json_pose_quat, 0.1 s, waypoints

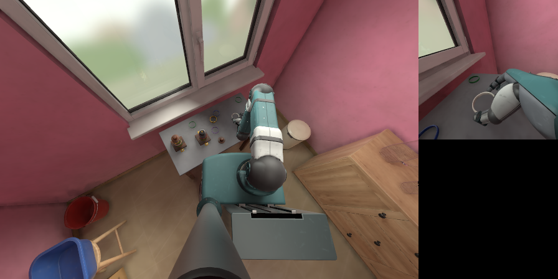R 566 -35 63, 65 46 -60, 58 -82 0, 37, tips 15 11 125, 15 82 125, 6 44 71. Camera -4 173 1024, 36 0 -93, 1 -100 0
{"arm": {"position": [0.566, -0.035, 0.063], "rotation": [0.135, -0.853, -0.270, -0.426], "gripper": 0.037, "thumb": [0.015, 0.011, 0.125], "index": [0.015, 0.082, 0.125], "middle": [0.006, 0.044, 0.071]}}

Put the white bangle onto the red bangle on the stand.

{"arm": {"position": [0.521, 0.034, 0.113], "rotation": [0.163, -0.833, -0.328, -0.415], "gripper": 0.034, "thumb": [0.015, 0.013, 0.125], "middle": [0.006, 0.044, 0.070]}}
